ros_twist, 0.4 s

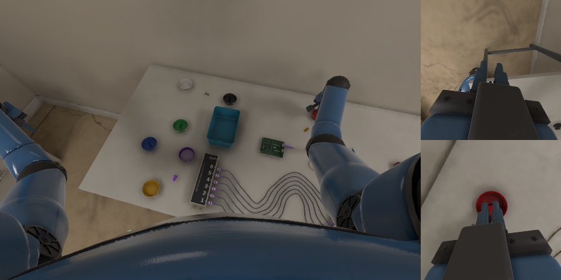R 591 -587 42, 14 -27 -95, -88 -47 0, 9. L 525 621 181, 8 7 -99, 80 -60 2, 19. Base. Head -6 62. Camera 94 -6 802, 47 -5 -88, -10 -99 0

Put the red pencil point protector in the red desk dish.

right_twist: {linear: {x: 0.000, y: -0.001, z: -0.044}, angular: {x: 0.00, y: 0.00, z: 0.00}}
right_gripper: {position: 0.000}
left_twist: {linear: {x: 0.000, y: 0.000, z: 0.000}, angular: {x: 0.00, y: 0.00, z: 0.00}}
left_gripper: {position: 0.019}
cmd_vel: {linear: {x: 0.000, y: 0.000}, angular: {z: 0.000}}
head: {pan: 0.00, tilt: 0.00}
